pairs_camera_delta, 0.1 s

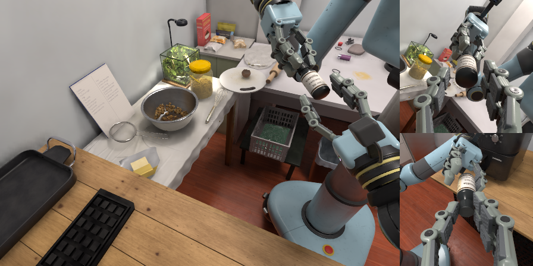R 200 -132 437, 22 91 -35, -97 19 -13, 20. L 215 -72 397, -22 -79 57, 80 -48 -35, 44. Camera 670, -5 -70 -71

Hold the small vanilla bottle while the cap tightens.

R: position x=+0 y=+0 z=+0 rotation rx=-0.1 ry=+0.0 rz=+0.0 grip=-20 | L: position x=-3 y=-12 z=+8 rotation rx=-0.2 ry=+0.1 rz=-0.1
